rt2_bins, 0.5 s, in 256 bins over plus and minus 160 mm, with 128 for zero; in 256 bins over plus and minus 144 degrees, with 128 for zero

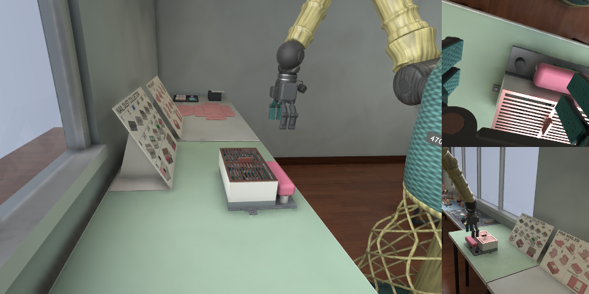R 481 -318 187, 1 0 -100, 0 100 0, 112. Base. Camera 797 507 426, -12 -92 -36, -99 11 4

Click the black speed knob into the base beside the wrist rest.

1 128 128 128 128 128 128 0 128 128 128
